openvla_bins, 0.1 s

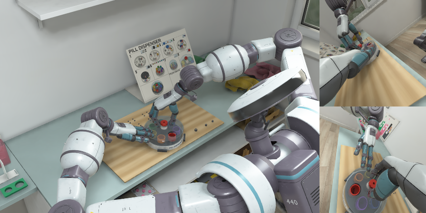R 22 71 1657, 0 80 60, -100 4 -4, 37, tips 21 29 153, 33 87 155, 9 87 154. L -139 188 1591, 3 78 63, -82 38 -43, 35, tips 72 -128 92, 37 -177 119, 6 -189 126. Base. Camera 1147, 0 -80 -59

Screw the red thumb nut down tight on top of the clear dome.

128 127 128 128 111 115 80 128 128 128 128 128 128 128 128 128 128 128 128 128 128 128 44 128 128 128 128 128 128 128 128 128 128 128 128
